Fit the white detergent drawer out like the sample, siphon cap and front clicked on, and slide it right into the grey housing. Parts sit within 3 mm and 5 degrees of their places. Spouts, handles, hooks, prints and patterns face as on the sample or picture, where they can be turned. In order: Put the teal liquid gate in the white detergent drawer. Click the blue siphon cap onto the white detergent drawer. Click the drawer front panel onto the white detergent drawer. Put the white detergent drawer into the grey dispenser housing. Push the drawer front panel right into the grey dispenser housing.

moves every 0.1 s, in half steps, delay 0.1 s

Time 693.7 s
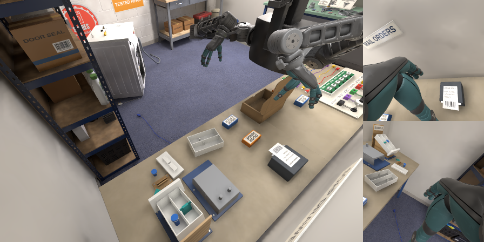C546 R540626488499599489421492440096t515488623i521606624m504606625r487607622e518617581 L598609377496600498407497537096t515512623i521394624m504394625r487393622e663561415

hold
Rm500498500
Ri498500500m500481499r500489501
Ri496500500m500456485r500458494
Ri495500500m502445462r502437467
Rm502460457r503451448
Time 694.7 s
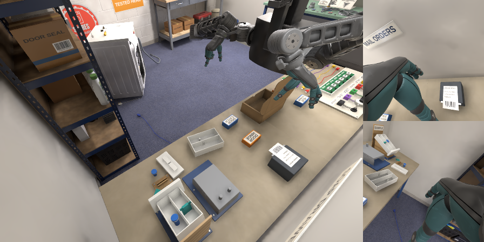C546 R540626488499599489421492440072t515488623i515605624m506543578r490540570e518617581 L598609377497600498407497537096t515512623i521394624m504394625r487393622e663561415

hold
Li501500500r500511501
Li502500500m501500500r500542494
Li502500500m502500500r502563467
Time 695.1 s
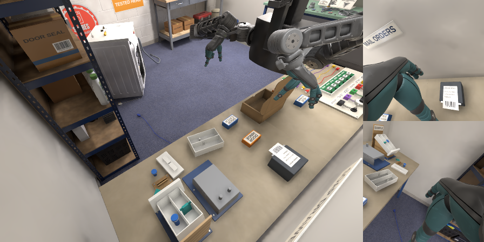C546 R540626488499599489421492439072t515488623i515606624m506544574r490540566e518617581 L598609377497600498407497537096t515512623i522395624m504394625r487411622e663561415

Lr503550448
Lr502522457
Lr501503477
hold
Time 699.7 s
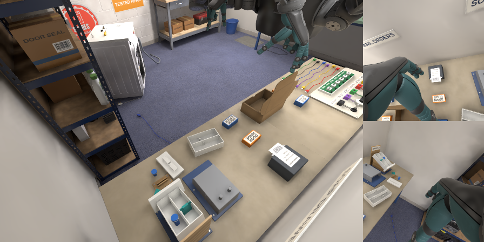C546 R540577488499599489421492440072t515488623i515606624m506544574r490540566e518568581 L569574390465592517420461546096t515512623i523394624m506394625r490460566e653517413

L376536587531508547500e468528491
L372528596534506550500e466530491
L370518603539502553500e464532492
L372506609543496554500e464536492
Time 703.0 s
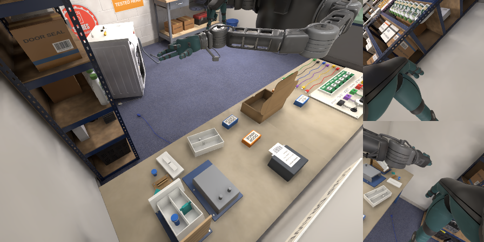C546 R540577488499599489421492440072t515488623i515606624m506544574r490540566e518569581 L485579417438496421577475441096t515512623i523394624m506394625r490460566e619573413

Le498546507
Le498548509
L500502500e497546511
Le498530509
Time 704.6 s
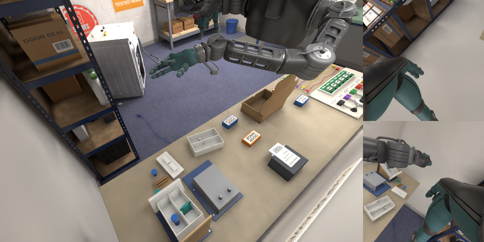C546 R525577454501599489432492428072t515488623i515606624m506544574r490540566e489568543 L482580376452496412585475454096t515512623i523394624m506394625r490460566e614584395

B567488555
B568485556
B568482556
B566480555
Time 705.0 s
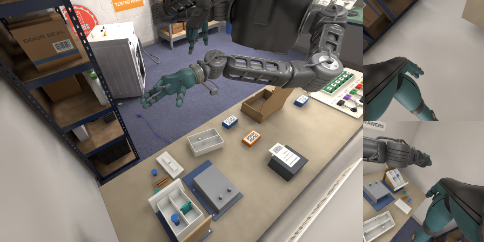C546 R512577422503599489444492417072t515488623i515606624m506544574r490540566e462568504 L483579337467496406592475468096t515512623i523394624m506394625r490460566e610584378

B562478553
B557477549
B551477545
B543479539
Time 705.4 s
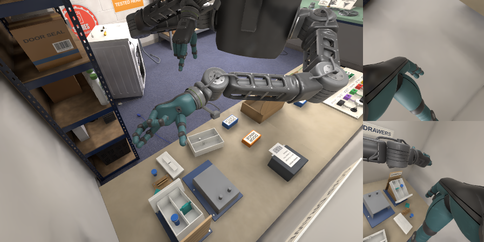C546 R502577394504599489457492410072t515488623i515606624m506544574r490540566e440568468 L485579306481496402595475482096t515512623i523394624m506394625r490460566e605584365

B535482533
B527485525
B518489517
B510494509
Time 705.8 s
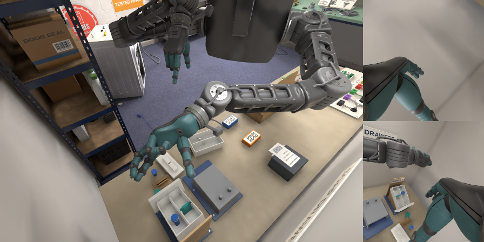C546 R497577380505599490464492407072t515488623i515606624m506544574r490540566e430568449 L488579291488496401596475490096t515512623i523394624m506394625r490460566e603584360

hold
hold
hold
hold
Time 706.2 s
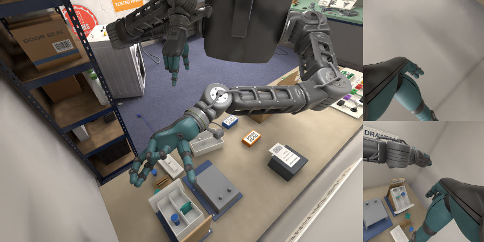C546 R497577379505599490465492407072t515488623i515606624m506544574r490540566e430568447 L488580290489496401596475490096t515512623i523394624m506394625r490460566e603584359

hold
hold
R491512497t500505501i500495501 L503510512509500502500t500495501i500508501m500506500
R477528492t500512501i500489501 L505522525520500504500t500488501i500515501m500512500
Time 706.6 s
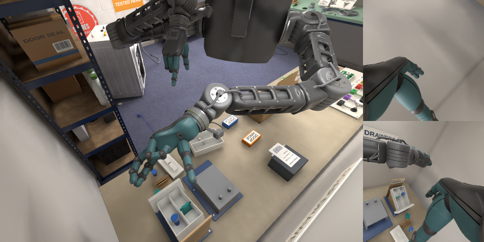C546 R497578379505599490465492407070t515489623i515604624m506544574r490540566e430569448 L488580291489498401597476490096t515511623i523397625m506395625r490460566e603584359

R459550487502500499500t500514501i500487501 L510540547536500510500t500487501i501514500m500512500
R444568481503498497500t500512498i500486494 L515554564550498514500t500487500i501511500m500512500
R437582477t500510492i500488488 L518566574559498516500t500488500i500512500m500512500
R434588476501498498500t500506493i500495492 L519568578563498517500t500487500i500513500m500512500
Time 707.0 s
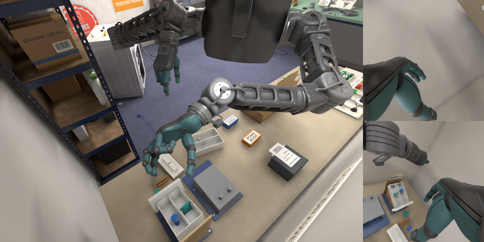C546 R486591375507599492465494406043t515506622i516584619m506544574r490540566e426575459 L491592304488529405598489485065t515494624i524415625m506412625r490460566e608589360

R438590473502498499500t500502494i500498494 L521570577563498517500t500488500i500512500m500512500
R438590468502498499500t500503496i499500500 L521570577563500517500t500489500i500512500m500512500
R444592466501498498500t500506499i500495499m500500499r500500499 L520572575563500517500t500490500i500505500m500512500
R448594465501500498500t500502496i500500499m500499500r500501500e499516519 L520572573563500517500t500492500i500504500m501505500
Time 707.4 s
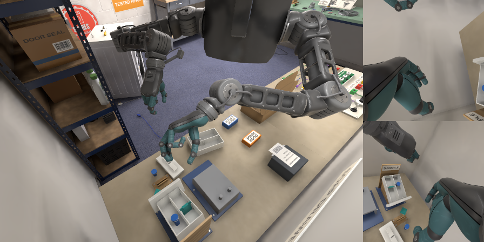C546 R474610368508599493467496406036t515511615i515582615m506544574r490540566e425581468 L495608321482567428598509484036t515480624i524430625m506428625r490460566e614599362

R452596464504500499500t500503499i501497499m500499500r500500499e502518506 L520574573565498514500t500497500i500502500m501504500
R455594461504498499500t500506499i501494499m500500497r500500497 L520574573565498514500t500501500i500501500m500501500
R460596458501498498500t500498499i500502500m500501500r500500501 L522574573563498517500t500494498i499504499m500505498r500500499
R466598456501498498500i499504500r500500501 L522578573563500517500t500499500i500501500m500501500r500500501e543552531
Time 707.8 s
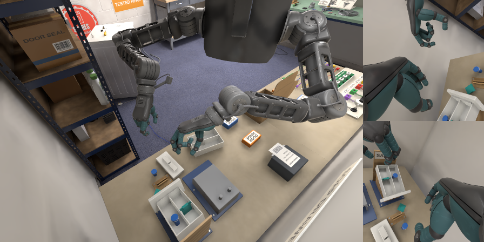C546 R464630360510599496468499405030t515516614i516577613m506544572r490540564e426586467 L499624338474590465596526494029t515476624i524432625m506432625r490460566e621610367

R472600454501498498500m500500502r500500502 L522578573563500517500t500493499i500503499m500503499r500500499
R475598451501498498500 L521578571563498517500t501488498i500506499m500505499r500500497
R479598450502500499500 L521578571561498517500t500501500i500499500m500499500r500500501
R485598448502500499500 L520576569559500516500m500497501r500500502
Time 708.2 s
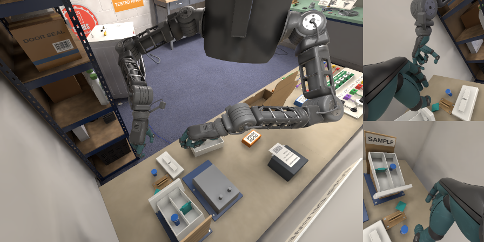C546 R459651350512599498469502405037t516511612i515582614m506544574r490540566e430594460 L503641355462592507592537509016t516467623i523436624m506436624r490460564e629621376

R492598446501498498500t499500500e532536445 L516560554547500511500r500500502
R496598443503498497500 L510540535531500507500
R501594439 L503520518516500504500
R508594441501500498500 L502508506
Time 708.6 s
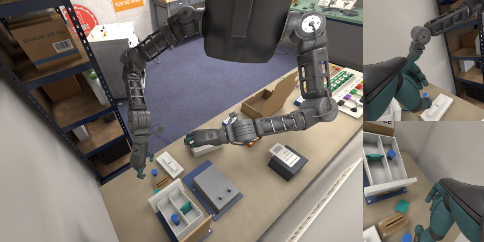C546 R458672338514599501470505405037t515511612i515582614m506544574r490540566e438603448 L505650364456585530590539519027t515474624i524432625m506432625r490460566e633627383

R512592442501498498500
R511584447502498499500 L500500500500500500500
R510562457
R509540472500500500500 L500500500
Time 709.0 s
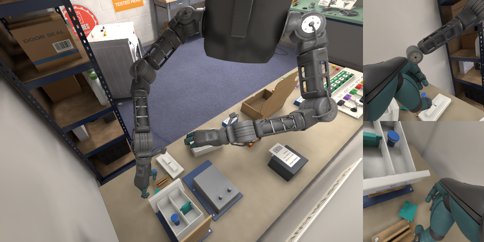C546 R460689327515599502471507404037t515511612i515582614m506544574r490540566e451610435 L505650364456585530590539519027t515474624i524432625m506432625r490460566e633628383

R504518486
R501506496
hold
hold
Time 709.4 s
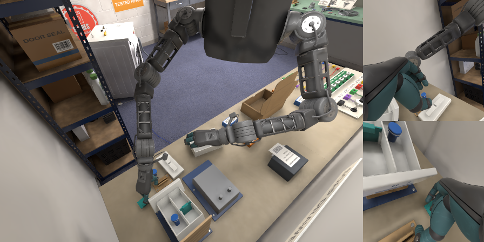C546 R461691325515599502471506404037t515511612i515582614m506544574r490540566e454611433 L505650364456585530590539519027t515474624i524432625m506432625r490460566e633628383

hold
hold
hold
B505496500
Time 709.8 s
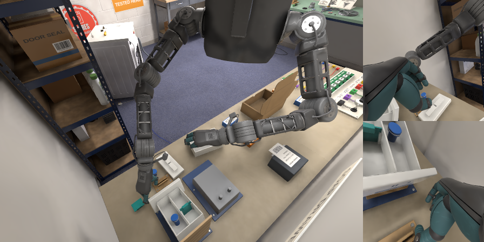C546 R461691325515599502471506404037t515511612i515582614m506544574r490540566e453611433 L505650364456585530590539519027t515474624i524432625m506432625r490460566e633628383

B516490500
B525485500
B524484500
B513490500
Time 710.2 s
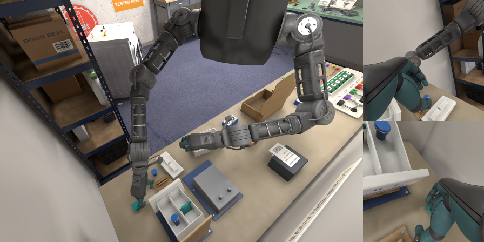C546 R452691319514599502471506404037t515511612i515582614m506544574r490540566e446611427 L497649358456585530590540519027t515474624i524432625m506432625r490460566e625627377

hold
hold
hold
hold
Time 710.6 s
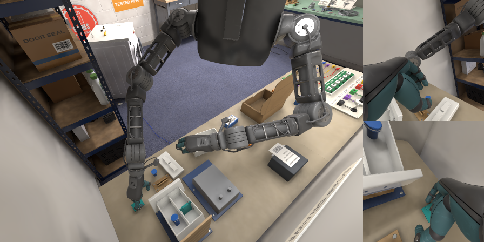C546 R453692319515599502471506404037t515511612i515582614m506544574r490540566e445611427 L497650358456585530590539519027t515474624i524432625m506432625r490460566e624628377

hold
hold
hold
hold
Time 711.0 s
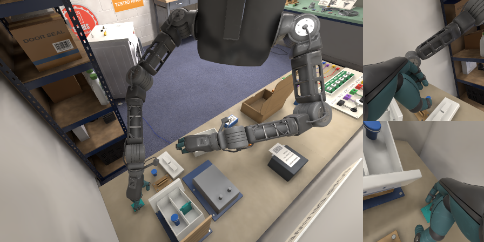C546 R452691319515599502471506404037t515511612i515582614m506544574r490540566e445611427 L497650358456585530590539519027t515474624i524432625m506432625r490460566e624628377

R493498498498510501500 L509494489498504509500t500497500i500503500m500503500
R489498497498520501500 L524486474499508517500t501493499m500504499r500500499
R480498496496536501500 L541478455498512530500t500498500m500503500r500501500
R472496491495550504500 L551470445497516538500t501490498i499504499m500505499r500500499
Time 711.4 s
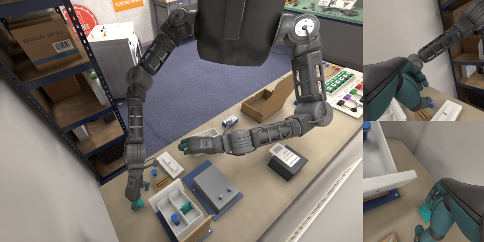C546 R450691319514599499458505410037t515511612i515582614m506544574r490540566e445611427 L501647353448579532585550514019t516470623i524435625m506435625r490460566e627628378

R468492491493558504500 L546474451496514537500t499503501i500499501m500499501r500500501
R470492490492558502500 L532480466496510528500t500492498i500504499m500504499r500500499
R473496493494544502500 L513490481498506515500t499505502i501499501m500498501r500500501
R482498495497530503500 Lt500504501
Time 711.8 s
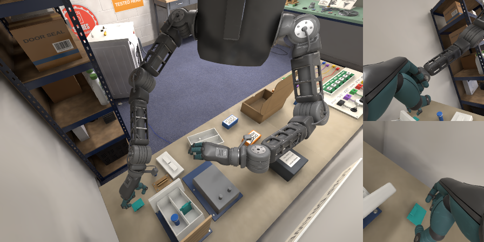C546 R443690316511599489427501432037t515511612i515582614m506544574r490540566e449613425 L508642346435568535574567507013t515466623i524438625m506438625r490460566e627632382

hold
R499498498500504500500 Lt500502500i500499500
hold
hold
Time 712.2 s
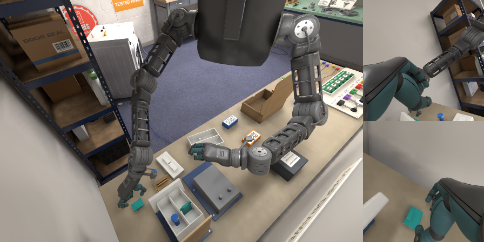C546 R442690316509599488423500437037t515511612i515582614m506544574r490540566e450613424 L507642346435568535574567507021t515471624i524435626m506435625r490460566e627631382

R502510499
R503518497
R503530497500498500500
R503536495 L501500502
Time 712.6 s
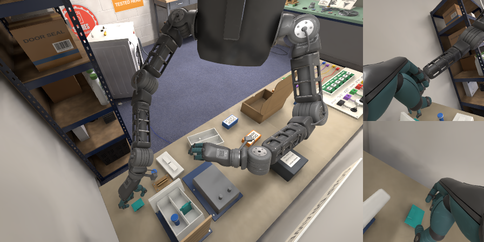C546 R443693315509599488423500436037t515511612i515582614m506544574r490540566e452614423 L507642346435568535574567507021t515471624i524435626m506435625r490460566e627631382

R503536497
R503526497 L500500500
R501516498
R499512498t501505495i501495494
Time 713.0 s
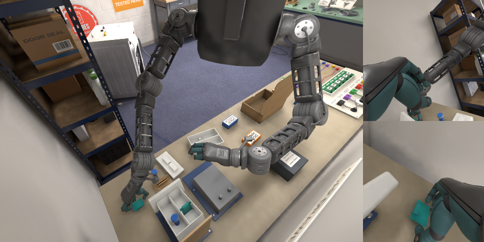C546 R443699315510599488423500436037t515511612i515582614m506544574r490540566e457616421 L507642346435568535574567507021t515471624i524435626m506435625r490460566e627631382

R500508500t501505494
R500508500t501505496i501496496
R502506499t501504498i501497499
R501504498t501505499
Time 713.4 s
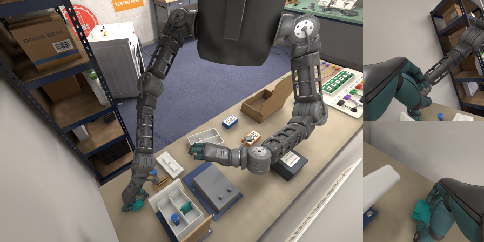C546 R443700315509599488423500436028t516517607i516577608m506544574r490540566e458616420 L507642346435568535574567507021t515471624i524435626m506435625r490460566e627631382

R500504500t500502499
Rt500503500i500496499m500500497r500500497
hold
Rm500500497r500500497
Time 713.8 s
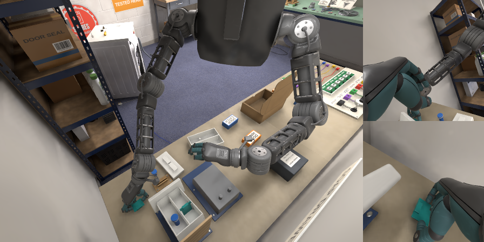C546 R443700314509599488423500436028t516517607i516576607m506544572r490540564e458616420 L507642346435568535574567507021t515471624i524435626m506435625r490460566e627631382

Rm500500497r500500497
hold
Rm500500497r500500497
hold
Rm500500497r500501498 Li500501500
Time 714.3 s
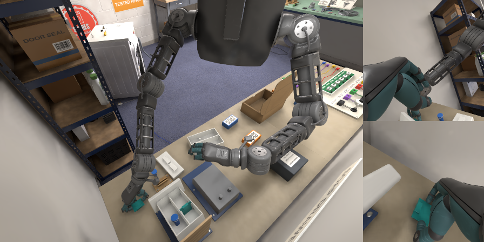C546 R443700314509599488423500436028t516517607i516576607m506544568r490540560e458616420 L507642346435568535574567507021t515471624i524435626m506435625r490460566e627631382

R500500500 L498498501499500496500
R501496502 L497498503500500492500
R501482502e481490506 L496496501501500489500
R499468504502498499500 L498496501501500489500
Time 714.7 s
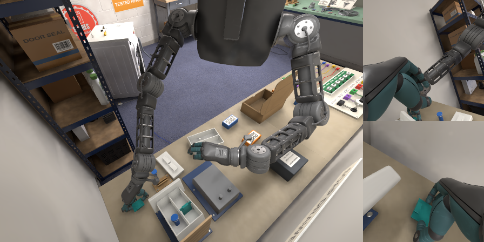C546 R443699315509599488423500436028t516517607i516576607m506544566r490541559e457615421 L507642346439571535577563506020t515471624i524436625m506435625r490460566e627630380

R504452507501496496500
R515448514500494492500
R538446528497486484500
R558446539496478478500
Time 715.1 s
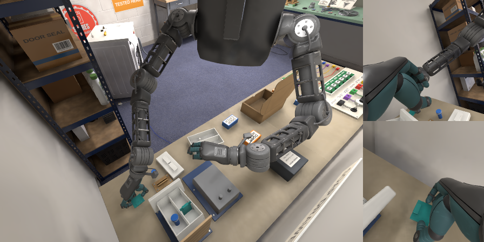C546 R447689318516598489427504432028t516517607i516576607m506544566r490541559e447613428 L507641346441573535579561507020t515471624i524436625m506435625r490460566e627629379

R572446545494474473500
R579448549495472468500e447488562
R584448550495470468500
R584448550495470468500
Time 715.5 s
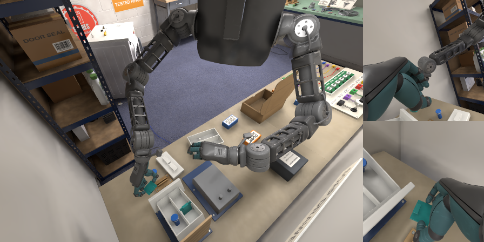C546 R464677328537592490444514419028t516517607i516576607m506544566r490541559e436611440 L507641346441573535579561507020t515471624i524436625m506435625r490460566e627629379

R585448548494470466500
R585448548494470466500
R583448548494470466500
R583448548495470468500
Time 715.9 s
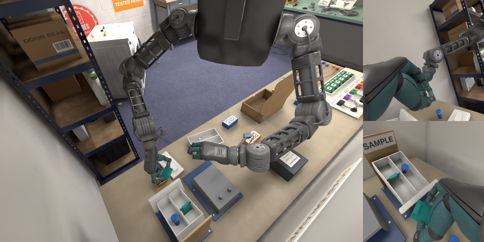C546 R482666339558581497466521408028t516517607i516576607m506544566r490541559e430610449 L507641346441573535579561507020t515471624i524436625m506435625r490460566e627629379

R580450545493470469500e488492522
R576454540493472471500
R557466531496480478500
R537478520497488484500
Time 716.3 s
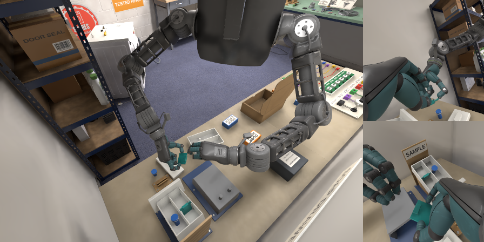C546 R498656349573569506488521403028t516517607i516576607m506544566r490541559e429609453 L507641346441573535579561507020t515471624i524436625m506435625r490460566e627629379

R518490511500494492500
hold
hold
R499500498
hold
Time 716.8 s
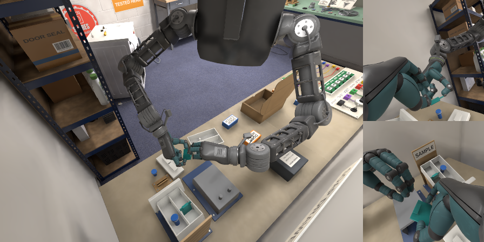C546 R500654350575566508491521403028t516517607i516576607m506544566r490541559e429609453 L507641346441573535579561507020t515471624i524436625m506435625r490460566e627629379

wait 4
R502500499 L502504501501500504500
L505508503501498512500
L509514503502496522500
L511520503505496530500
